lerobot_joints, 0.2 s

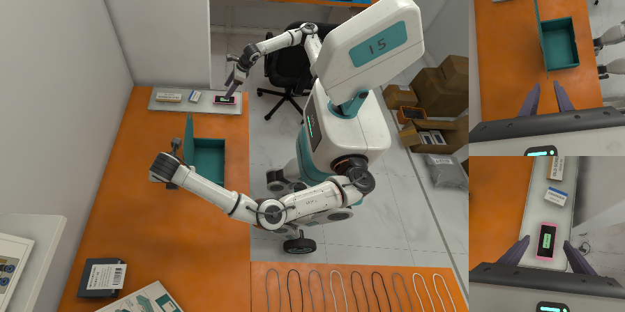R joints 106 88 -110 118 -104 66 34, 455 -418 838, 41 0 -91, -1 -100 0, 89. L joints 94 25 -67 47 -86 103 -64, 608 191 978, 0 -33 -94, -100 0 0, 36. Torso joints 267. Base. Camera 461 603 1793, -4 -54 -84, -100 -1 5
{"right_j1.pos": 106.4, "right_j2.pos": 87.7, "right_j3.pos": -110.2, "right_j4.pos": 117.8, "right_j5.pos": -104.3, "right_j6.pos": 66.0, "right_j7.pos": 33.8, "right_grip.pos": 70, "left_j1.pos": 94.1, "left_j2.pos": 25.1, "left_j3.pos": -66.6, "left_j4.pos": 47.2, "left_j5.pos": -86.2, "left_j6.pos": 103.2, "left_j7.pos": -64.2, "left_grip.pos": 28, "t1.pos": 267.5, "forward.pos": 0.0, "left.pos": 0.0, "turn_left.pos": 0.0}

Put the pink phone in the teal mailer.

{"right_j1.pos": 102.5, "right_j2.pos": 86.2, "right_j3.pos": -112.2, "right_j4.pos": 116.2, "right_j5.pos": -107.3, "right_j6.pos": 60.7, "right_j7.pos": 35.1, "right_grip.pos": 67, "left_j1.pos": 94.1, "left_j2.pos": 25.2, "left_j3.pos": -66.6, "left_j4.pos": 47.4, "left_j5.pos": -86.2, "left_j6.pos": 103.2, "left_j7.pos": -64.0, "left_grip.pos": 28, "t1.pos": 267.5, "forward.pos": 0.0, "left.pos": -0.1, "turn_left.pos": 0.0}
